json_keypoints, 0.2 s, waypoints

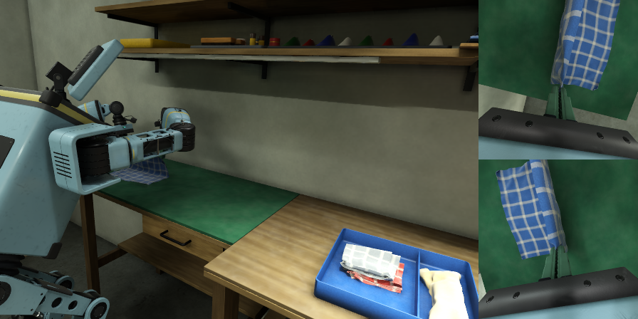R 602 -20 113, 1 25 -97, 100 0 1, 2. L 597 232 112, 0 -25 -97, -100 0 0, 2. Base. Camera -477 -1053 513, 84 47 -27, 50 -86 5
{"right": {"points": [600.4, -50.3, 229.0, 590.6, -20.1, 112.7, 612.5, -20.2, 112.9]}, "left": {"points": [596.1, 261.8, 227.9, 585.3, 231.5, 111.7, 607.7, 231.5, 111.8]}, "base": [0.0, 0.0, 0.000]}

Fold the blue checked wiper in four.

{"right": {"points": [551.8, -50.8, 211.4, 542.8, -19.7, 95.4, 562.8, -19.8, 95.6]}, "left": {"points": [546.0, 262.0, 211.5, 535.0, 230.6, 95.7, 557.4, 230.5, 95.7]}, "base": [-0.1, 0.3, 0.000]}
